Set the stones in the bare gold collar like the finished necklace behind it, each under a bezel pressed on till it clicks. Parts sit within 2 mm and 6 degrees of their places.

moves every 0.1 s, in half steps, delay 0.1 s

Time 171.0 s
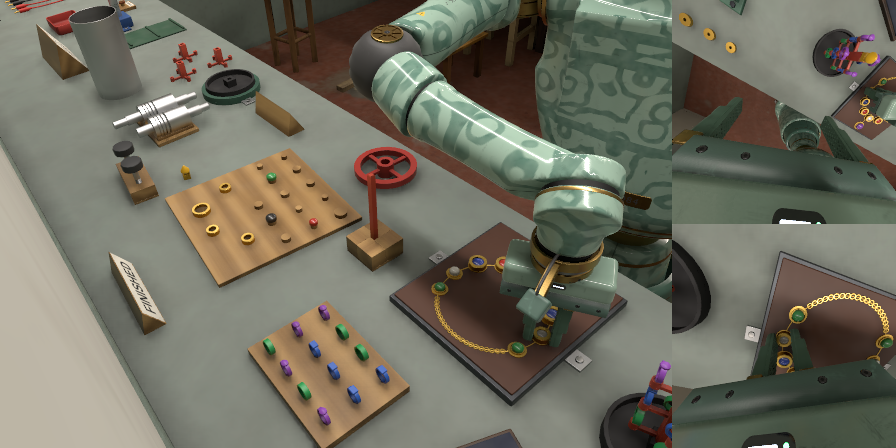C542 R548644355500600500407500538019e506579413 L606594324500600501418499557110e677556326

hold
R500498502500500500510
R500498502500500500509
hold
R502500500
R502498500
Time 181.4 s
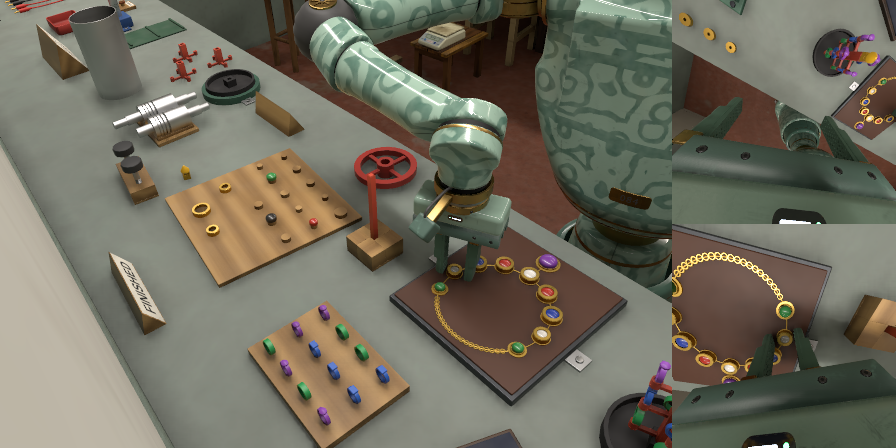C542 R527644384500600500411500545028e487579443 L606594324500600501418499557110e677556326

R500482502
R496464500
R490446499
R472432497500498500500
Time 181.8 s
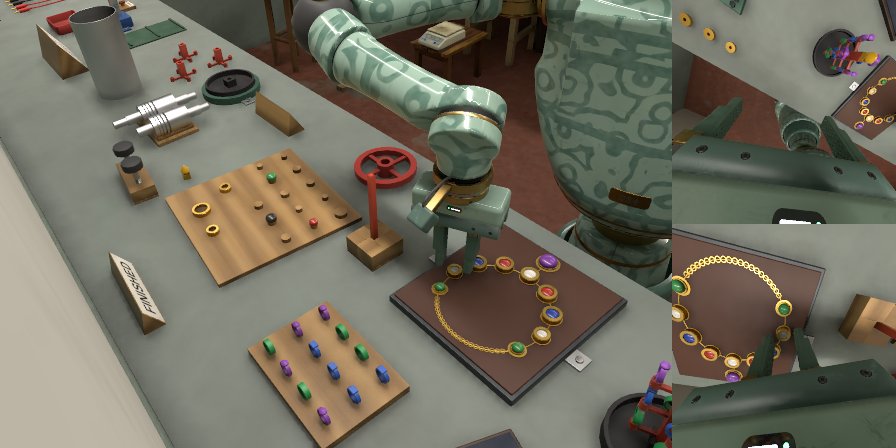C542 R526638384500600500411500545028e486576443 L606594324500600501418499557110e677556326

R446424494500496500500
R420430493500496498500
R402446493500496500500
R392466496500496500500
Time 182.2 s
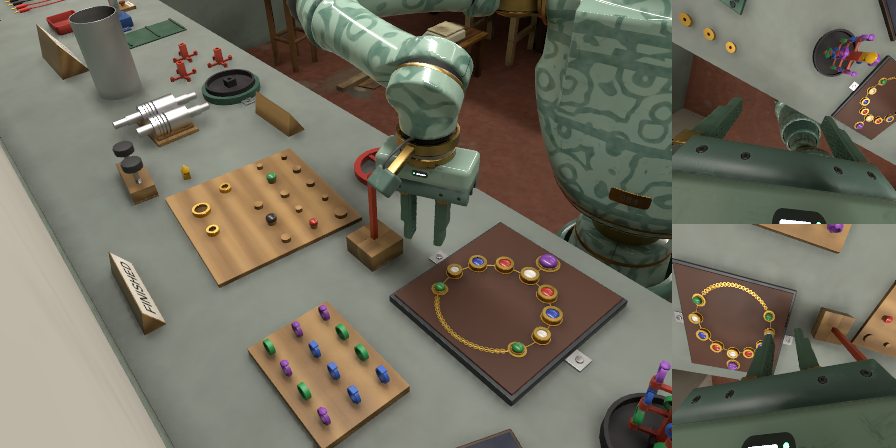C542 R513624382500600500410500543028e485569448 L606594324500600501418499557110e677556326

R387484499500496500500
R386496507500496500500
R386500515500496502500
R388502525500496502500
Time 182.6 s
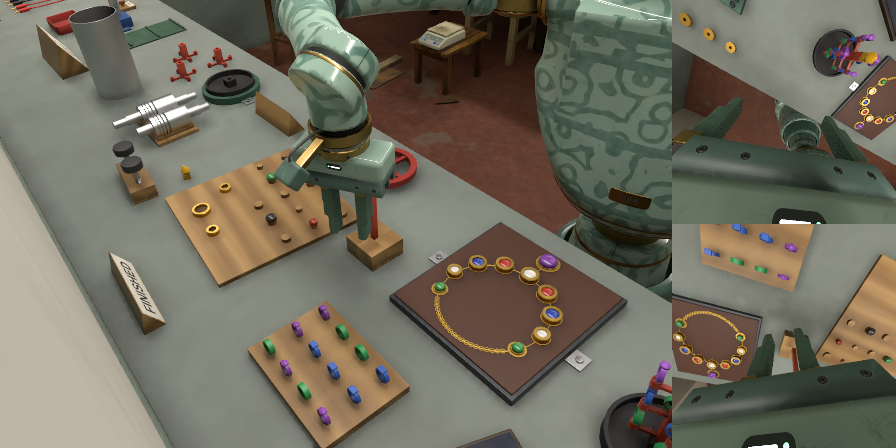C542 R489620382501600500409501540028e484569454 L606594324500600501418499557110e677556326

R391502534500496502500
R394506544500496502500
R397512555500496502500
R402518563
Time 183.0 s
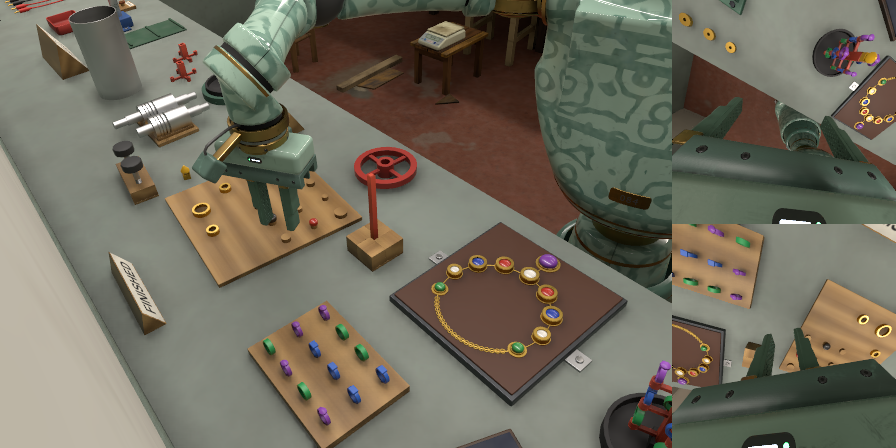C542 R466621390501600500407501537028e483571459 L606594324500600501418499557110e677556326

R410522568502496502500
R415528571
R419538573500496502500
R430548568500496502500
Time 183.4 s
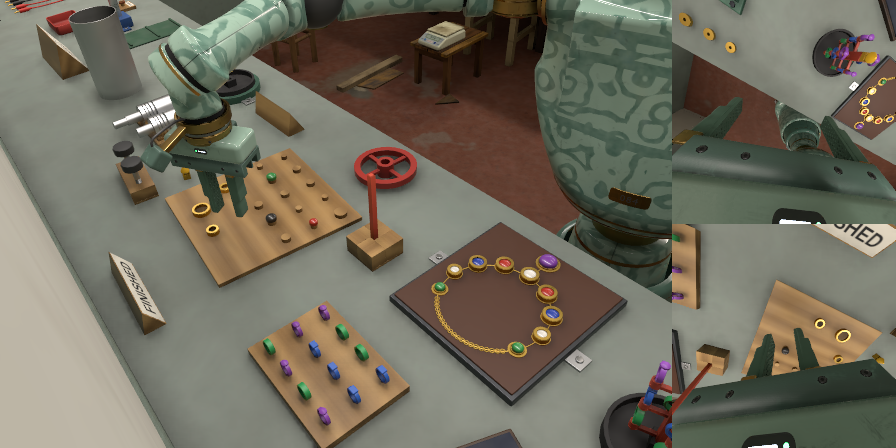C542 R445628406501600500406501535028e482576468 L606594324500600501418499557110e677556326

R445554556500496502500
R464552536
R482544518500498502500
R495532506
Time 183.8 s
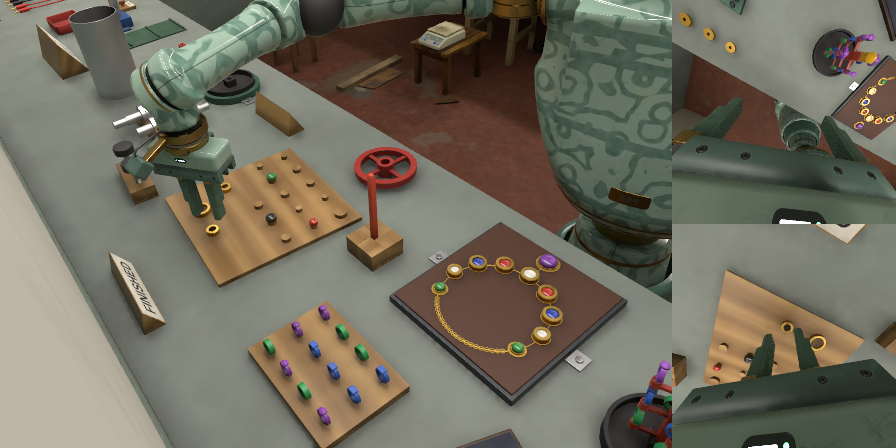C542 R436637414500600500406500533028e482580470 L606594324500600501418499557110e677556326

R500520502500498500500
R500510500
hold
R502502500
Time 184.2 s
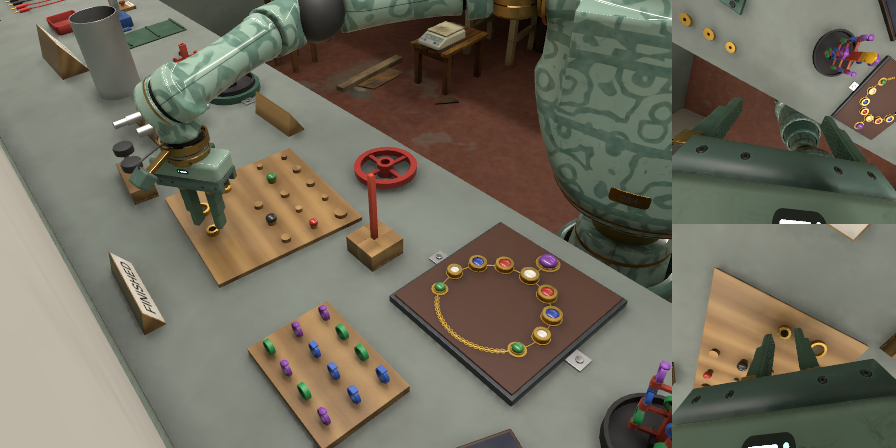C542 R436642415500600500405500532028e482582470 L606594324500600501418499557110e677556326

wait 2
R500498500
hold
R500502500
R500508502
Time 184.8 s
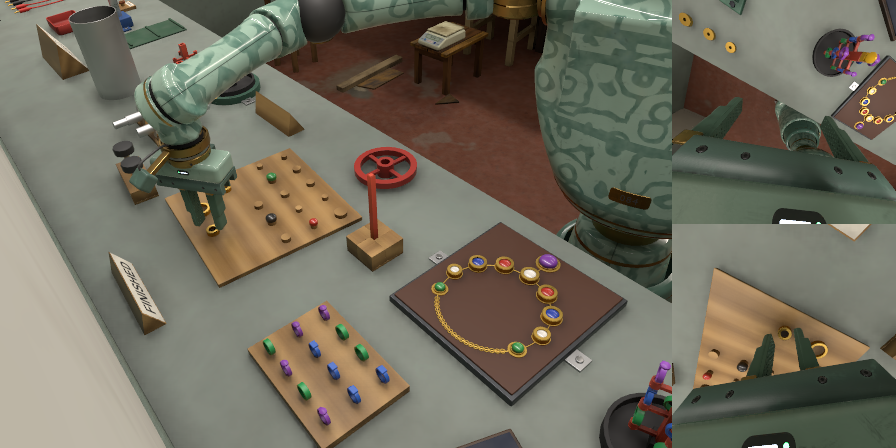C542 R436642414500600500405500532028e482582470 L606594324500600501418499557110e677556326

R500514502
R500514502
R500512502
R502508502
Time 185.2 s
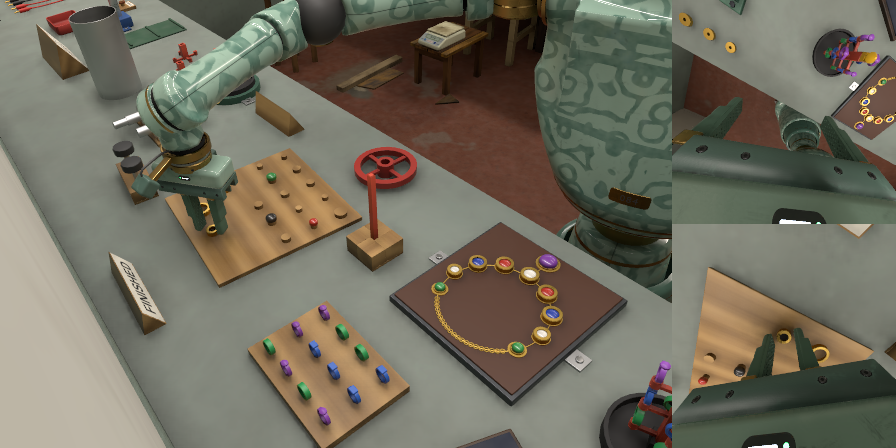C542 R436645415500600500405500532028e483583470 L606594324500600501418499557110e677556326

R502504500
hold
hold
hold
R500498502500500500472
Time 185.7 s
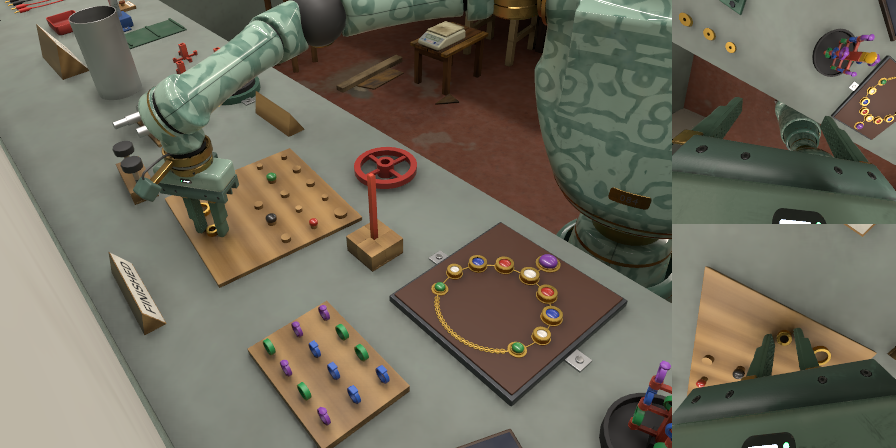C542 R436646415500600500405500532028e483583469 L606594324500600501418499557110e677556326

hold
hold
hold
R500492500
R500482500
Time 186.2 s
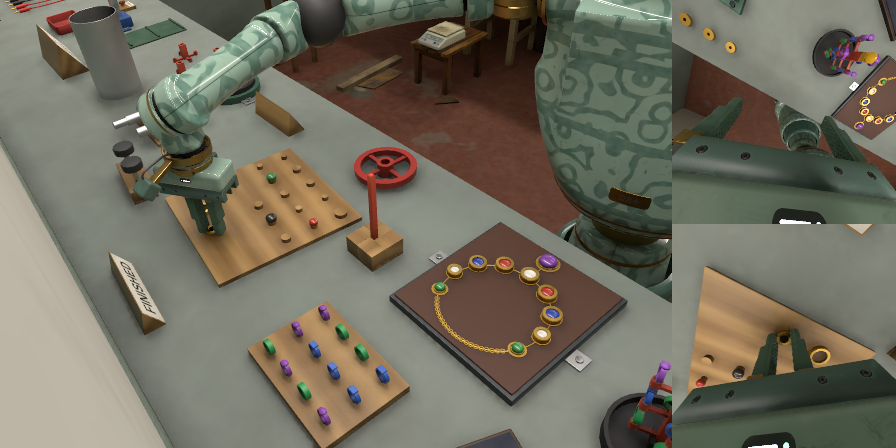C542 R436645415500600500405500532019e483583469 L606594324500600501418499557110e677556326

R511470495
R528460485
R552458470
R574464454
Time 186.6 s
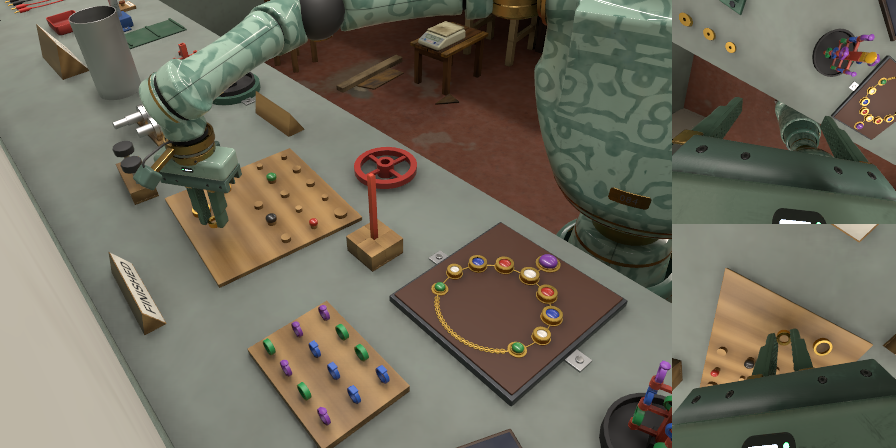C542 R439639412500600500405500532019e482581471 L606594324500600501418499557110e677556326

R587472447
R593478444e499484488
R595482442
R597486441
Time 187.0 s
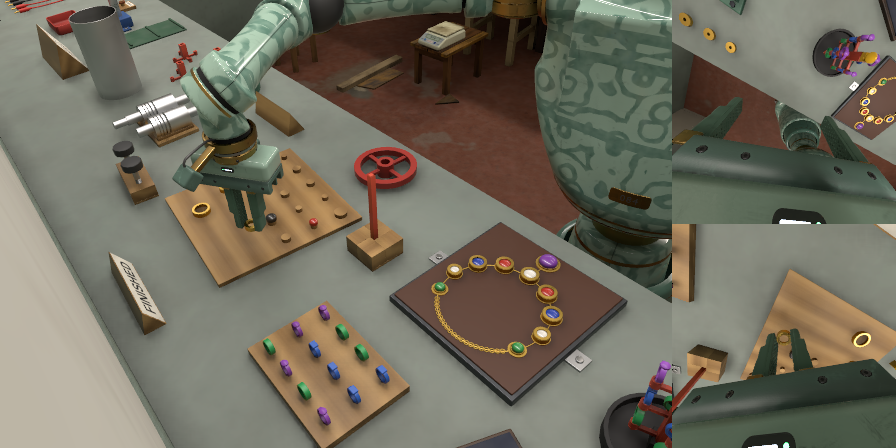C542 R458633401500600500405500532019e482578470 L606594324500600501418499557110e677556326

R597490441
R595492440
R595494442500498500500
R597496443
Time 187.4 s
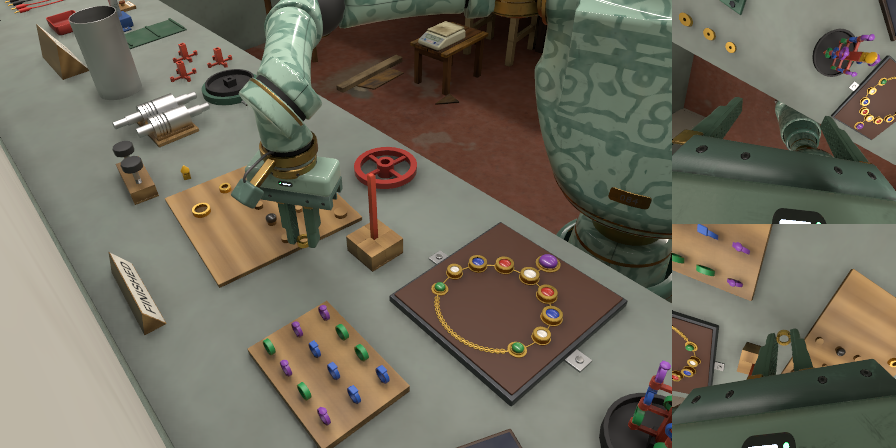C542 R478631389500600500405500532019e482577462 L606594324500600501418499557110e677556326

R595498442
R595500442
R595500442
R595500442
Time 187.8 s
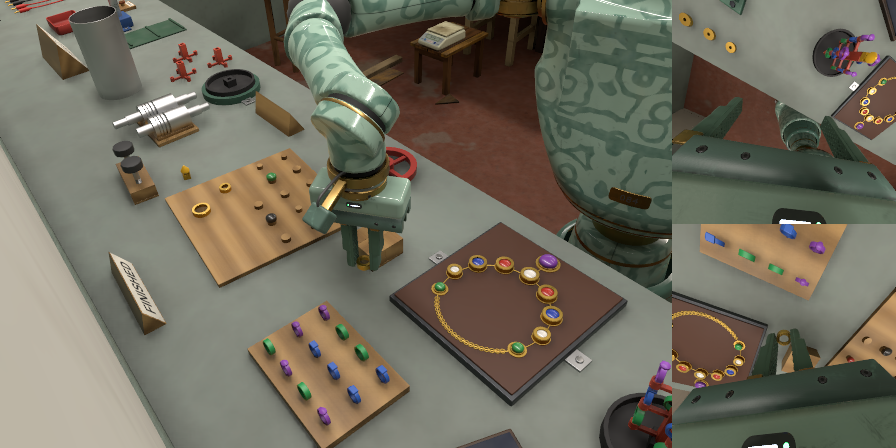C542 R498631377500600500405500531019e485575449 L606594324500600501418499557110e677556326

R595502442
R595504442
R595506442
R595508444
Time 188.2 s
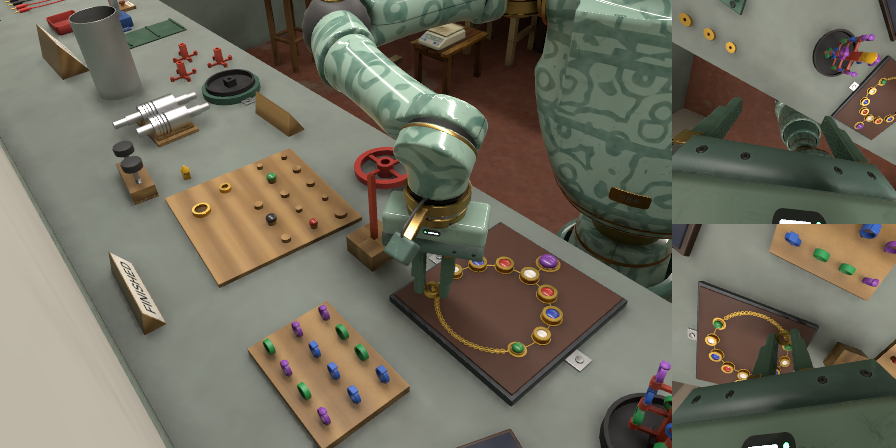C542 R521632363500600501405500531019e493574429 L606594324500600501418499557110e677556326

R590510448
R582512451
R563516463
R537520478
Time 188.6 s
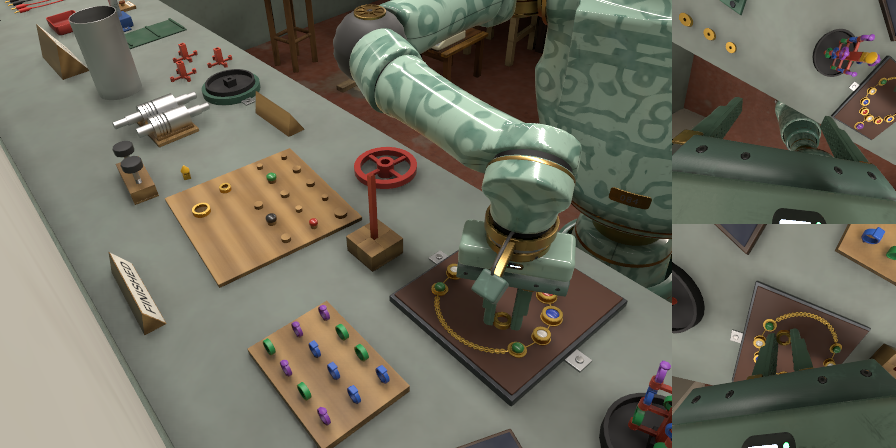C542 R537635353500600501405500531019e501575418 L606594324500600501418499557110e677556326

R515520490
R504516498
R502510502
R500504502
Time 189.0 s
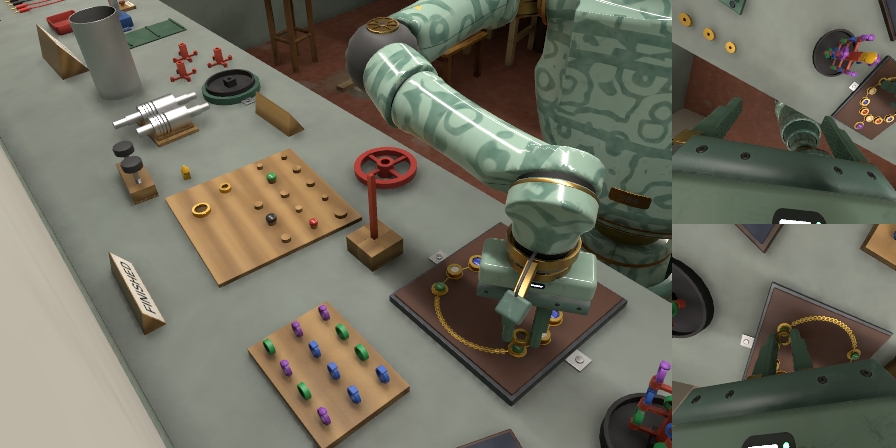C542 R540639351500600500405500531019e505577414 L606594324500600501418499557110e677556326

hold
hold
hold
R500506500
R498514502
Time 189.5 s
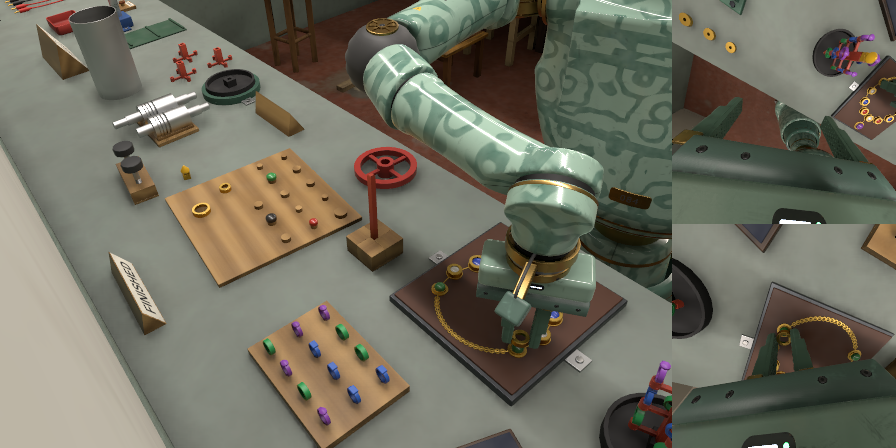C542 R540639351500600500405500531019e505578414 L606594324500600501418499557110e677556326

R498518502
R500516502
R500514500
R500512500
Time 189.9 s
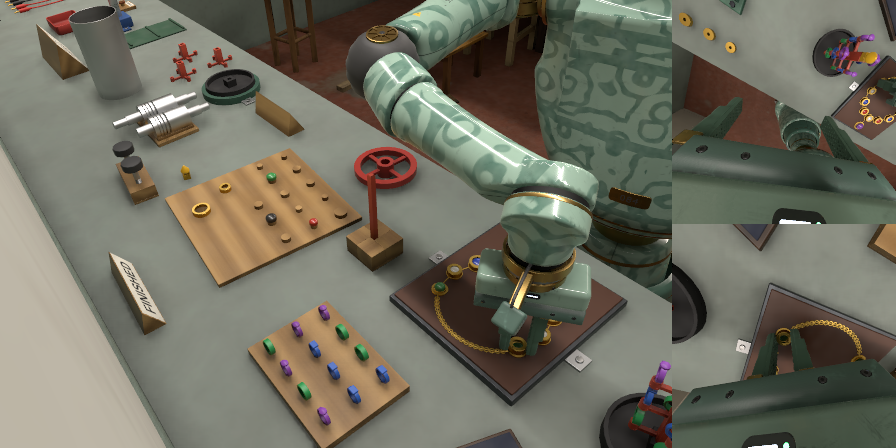C542 R540643351500600500405500531019e505580414 L606594324500600501418499557110e677556326

R500514502
R500518502
R500522502
R500522502
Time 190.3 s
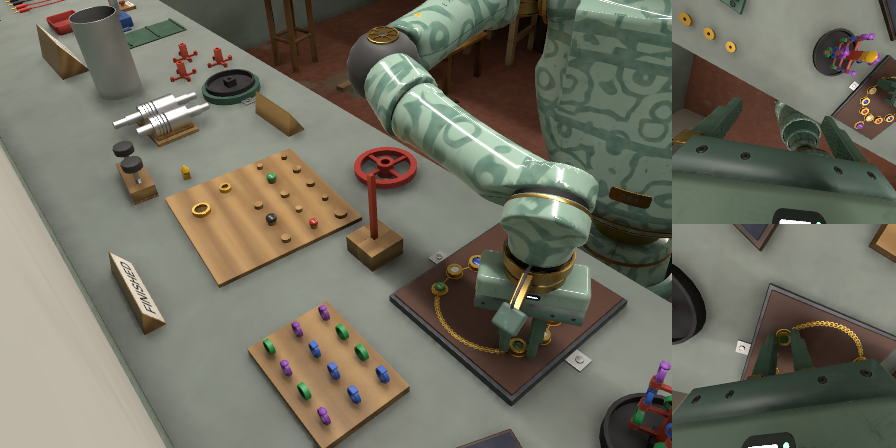C542 R540643351500600499405500531019e505580414 L606594324500600501418499557110e677556326

R500522502
hold
hold
hold
R500512502
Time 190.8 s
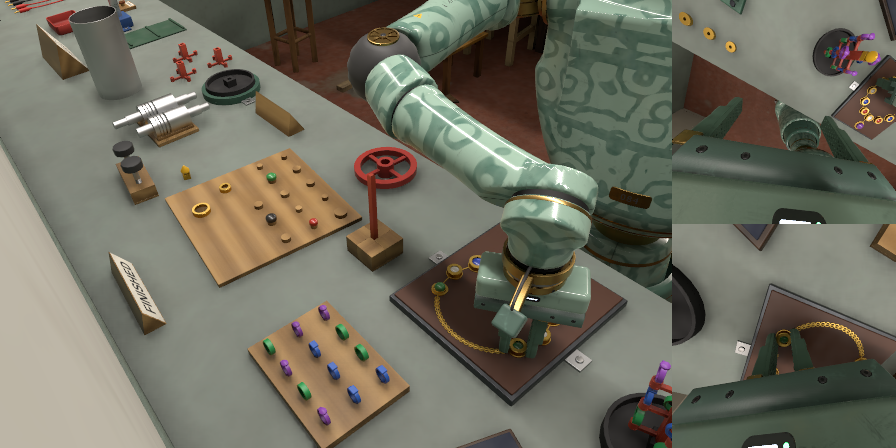C542 R540644351500600499405500531019e505581414 L606594324500600501418499557110e677556326

R500506502
R500502502
R500500502
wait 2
R500500502500500500510
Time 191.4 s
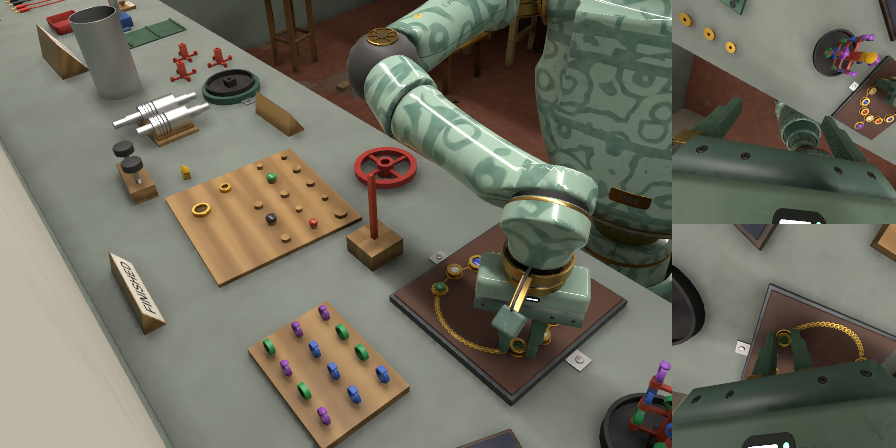C542 R540644351500600500405500531019e505581414 L606594324500600501418499557110e677556326

R500500502500500500507
hold
hold
R502494500
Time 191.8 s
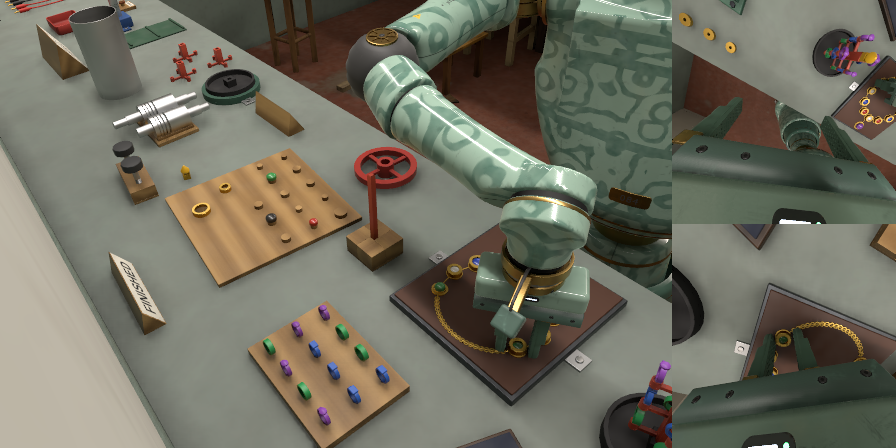C542 R540644351500600500405500531026e505581414 L606594324500600501418499557110e677556326

R502486500
R500482500
R500486500
R500492502
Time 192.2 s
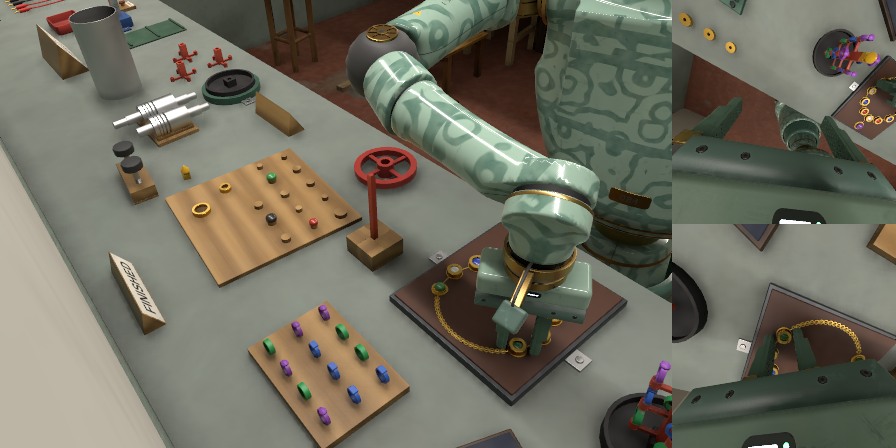C542 R540642351500600500405500531026e505579414 L606594324500600501418499557110e677556326

hold
hold
hold
R502500500500500500484
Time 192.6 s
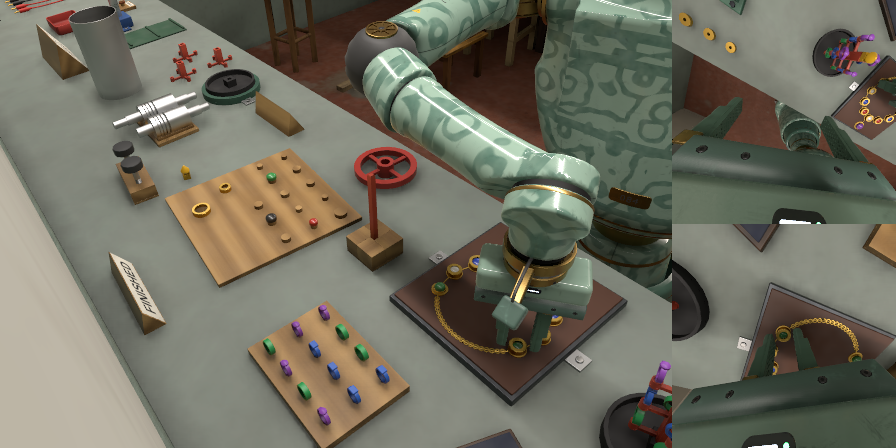C542 R540641351500600500405500531026e505579414 L606594324500600501418499557110e677556326

hold
hold
hold
R500502500
R500508500
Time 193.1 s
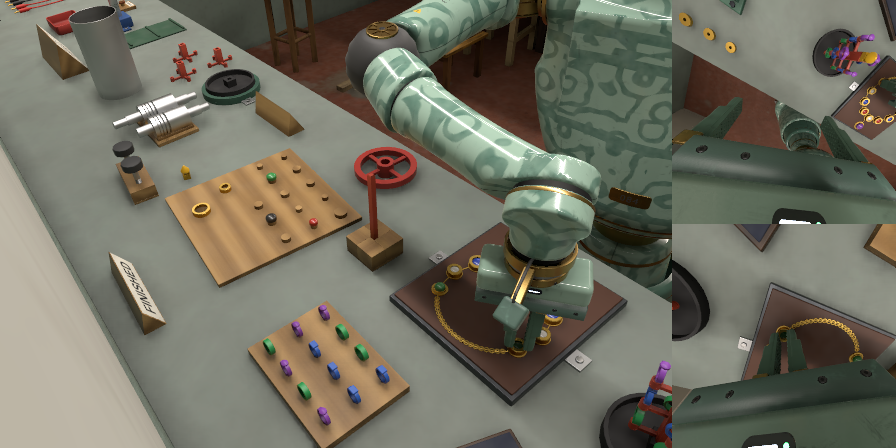C542 R540641351500600500405500531010e505579414 L606594324500600501418499557110e677556326

R500514502
R500516502
R500522502
R500526502
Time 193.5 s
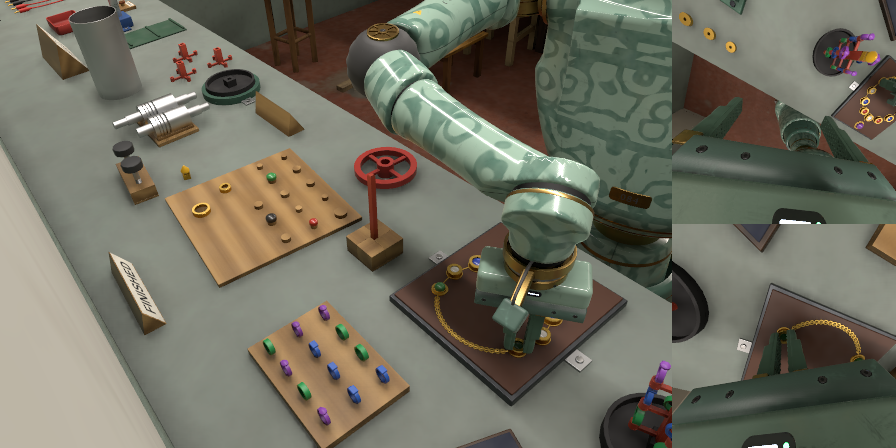C542 R540642351500600499405500531010e505579414 L606594324500600501418499557110e677556326

hold
hold
R500518502
R500508502
R500498502
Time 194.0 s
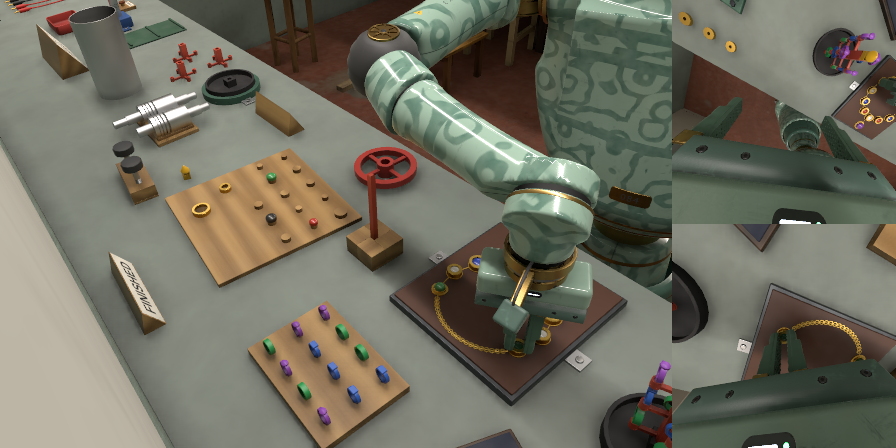C542 R540642351500600499405500531010e505580414 L606594324500600501418499557110e677556326

R500490502
R500486502
hold
hold
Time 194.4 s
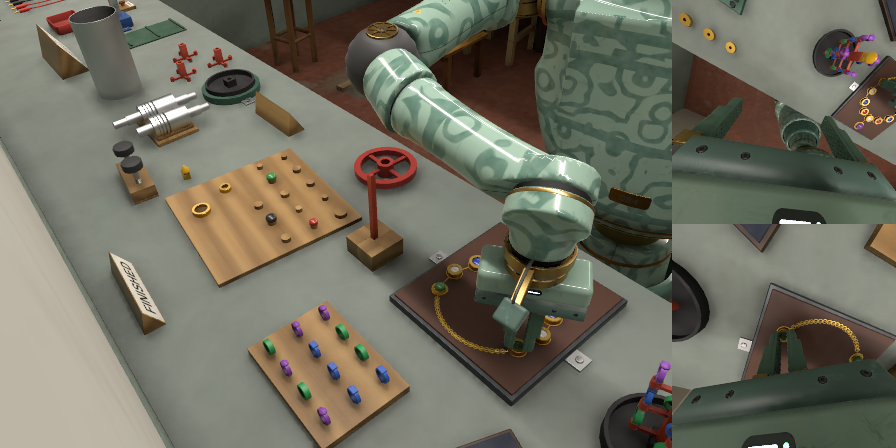C542 R540641351500600500405500531010e505578414 L606594324500600501418499557110e677556326

R500498500
hold
R493492505500500500518
R481484510
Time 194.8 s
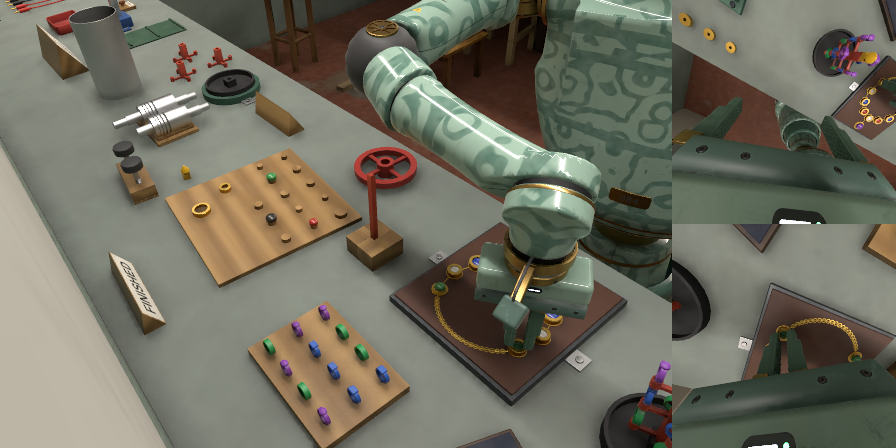C542 R540640351500600500405500531028e504578414 L606594324500600501418499557110e677556326

R458478519
R434478529
R417482537
R406484544
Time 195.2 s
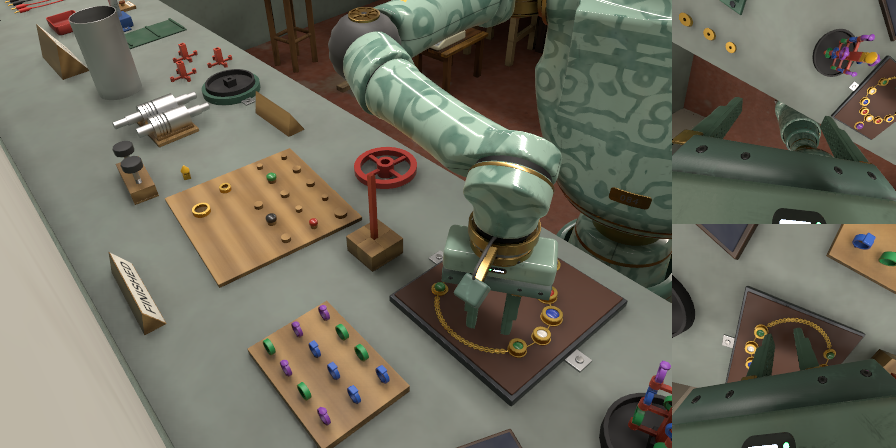C542 R529636356500600500405500531028e500576420 L606594324500600501418499557110e677556326

R402486547500498500500
R402488549
R402492551
R403494553
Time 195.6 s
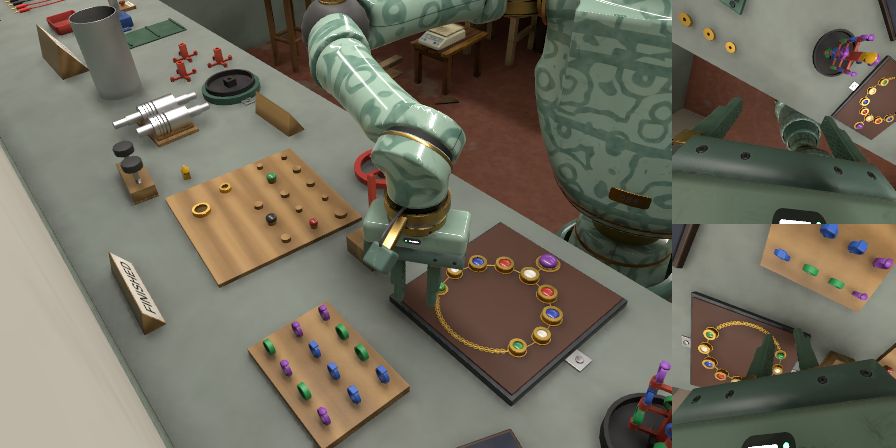C542 R508633366500600500405500530028e491575434 L606594324500600501418499557110e677556326

R407494556
R409496560
R412498566
R414498569
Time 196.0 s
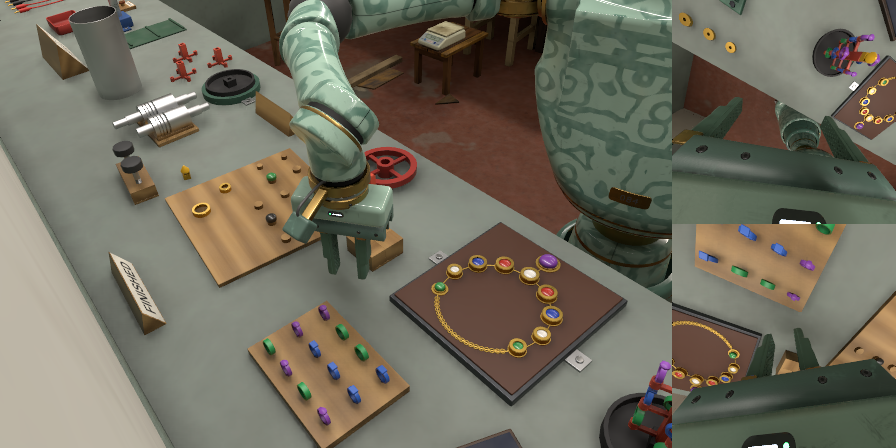C542 R488632378500600500405500530028e485576448 L606594324500600501418499557110e677556326

R417498571
R421498576
R424500580
R426502582
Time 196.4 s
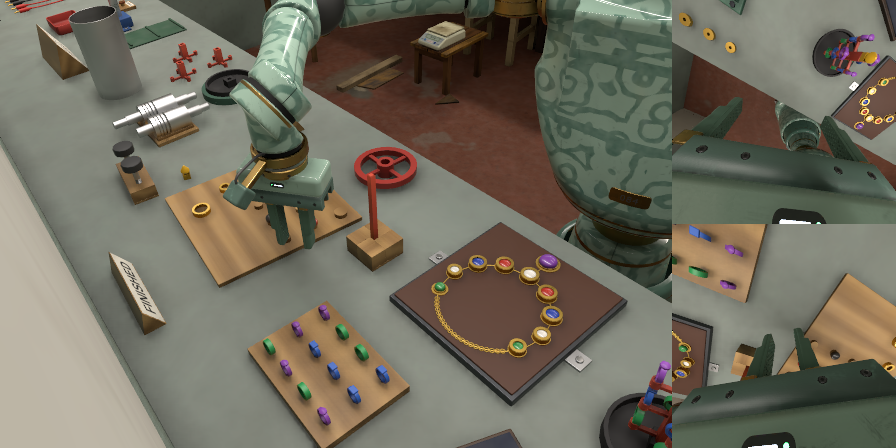C542 R471632393500600500405500530028e482577463 L606594324500600501418499557110e677556326

R430504585
R433504589
R437504589
R439506592
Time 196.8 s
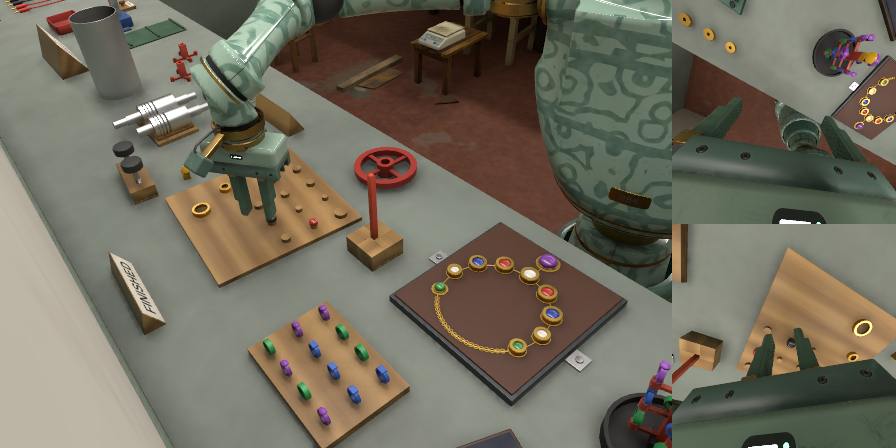C542 R456633411500600500405500530028e483577477 L606594324500600501418499557110e677556326

R441508592
R443508592
R448510589
R454516583
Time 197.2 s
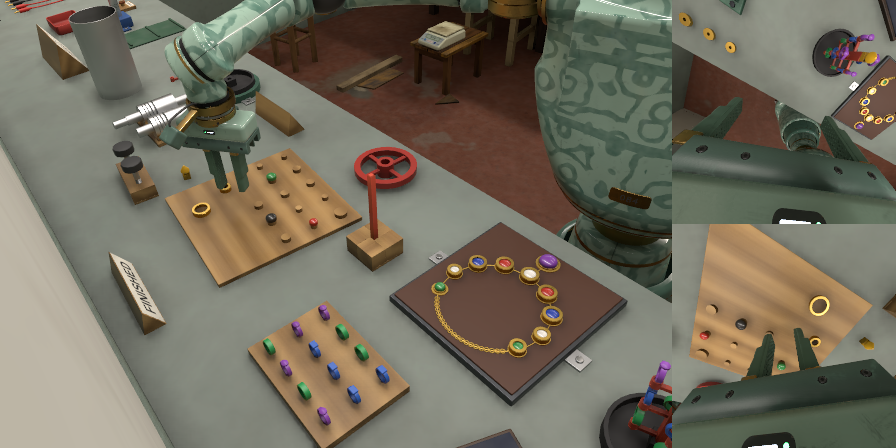C542 R443635431500600500405500530028e485578489 L606594324500600501418499557110e677556326

R467518563
R480522538
R490522519
R497518506
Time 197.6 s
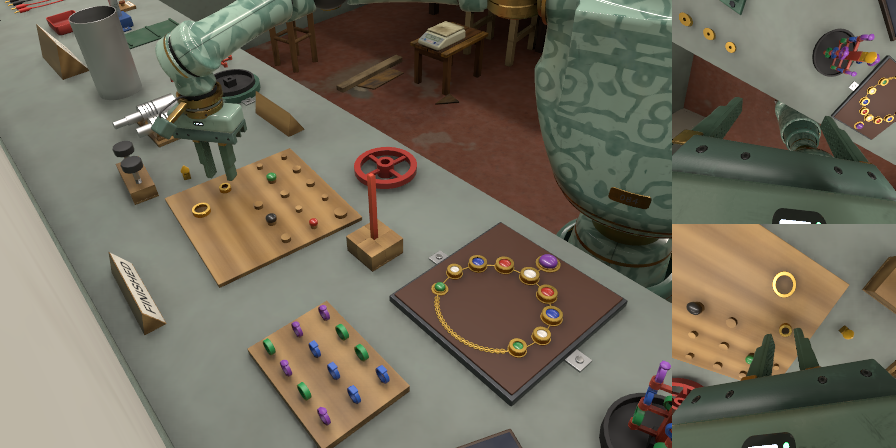C542 R437639442500600500405500530028e486578494 L606594324500600501418499557110e677556326

R500510500
hold
hold
hold
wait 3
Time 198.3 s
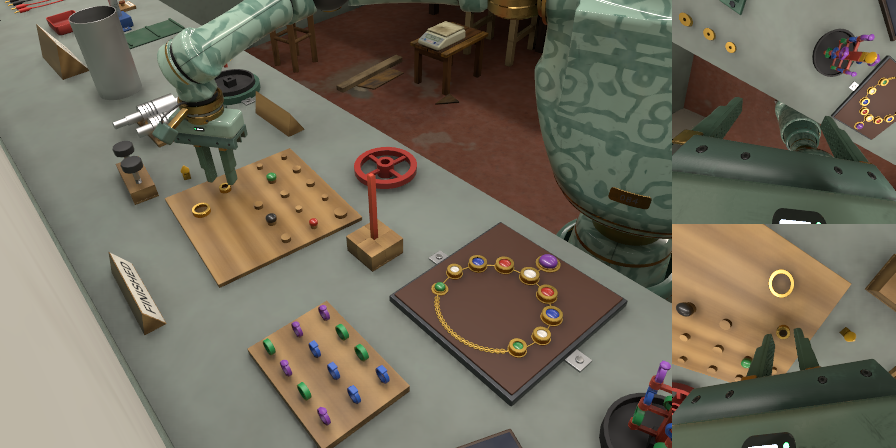C542 R436641442500600500405500530028e486579494 L606594324500600501418499557110e677556326

hold
R502506498
R502514498
R502516498
R500514500
R500510500
